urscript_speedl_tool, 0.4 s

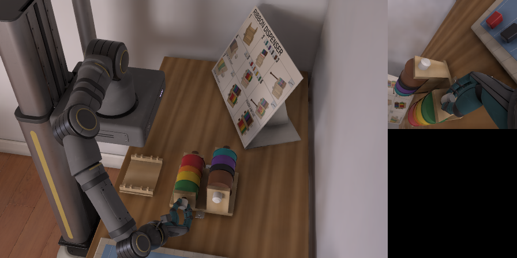R -28 987 706, 19 1 98, 63 77 -12, 16, tips 12 24 105, 18 52 105, 3 52 105. Base. Camera 1024, 0 70 71, 100 0 0

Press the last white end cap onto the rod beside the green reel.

speedl(in_tool([0.001, -0.003, 0.001, 0.00, 0.00, 0.00]), a=5)
rq_move(253)
set_thumb([0.000, 0.000, 0.000])
set_index([0.000, 0.000, 0.000])
set_middle([0.000, 0.000, 0.000])
set_base([0.000, 0.000, 0.000])
